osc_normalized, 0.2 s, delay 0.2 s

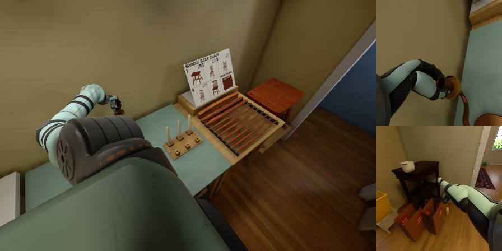R 277 -707 337, 74 6 -67, 8 -100 0, 0, tips 54 81 67, 19 68 88, 4 70 94. L 63 798 201, -4 -2 -100, -62 -78 4, 24, tips 14 -21 105, 20 -58 105, 5 -58 105. Base. Head 54 50. Camera 36 63 786, 37 52 -77, 81 -59 0

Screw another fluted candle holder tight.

[0.001, 0.003, 0.000, 0.000, 0.000, 0.000, 1.00, 0.000, 0.000, 0.000, 0.000, 0.000, 0.000, 0.000, 0.000, 0.000, 0.008, -0.005, 0.000, -0.001, -0.022, -0.282, 0.77, 0.000, 0.000, 0.000, 0.000, 0.000, 0.000, 0.000, 0.000, 0.000, 0.000, 0.000, 0.000, 0.000, 0.000]
